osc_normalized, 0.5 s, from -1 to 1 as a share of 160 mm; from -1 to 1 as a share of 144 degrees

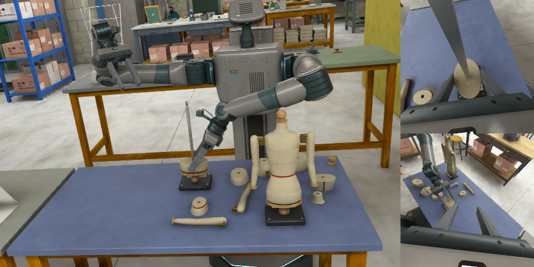R 453 -406 431, 43 51 -74, 77 -64 0, 59. L 451 -193 97, 8 -58 -81, -99 -13 0, 75. Base. Camera 1790 232 759, -90 -26 -36, -23 97 -10

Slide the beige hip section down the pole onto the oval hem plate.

[0.000, 0.000, 0.000, 0.000, 0.000, 0.000, 0.08, -0.001, 0.000, -0.002, 0.000, 0.000, 0.000, -0.50, 0.000, 0.000, 0.000]
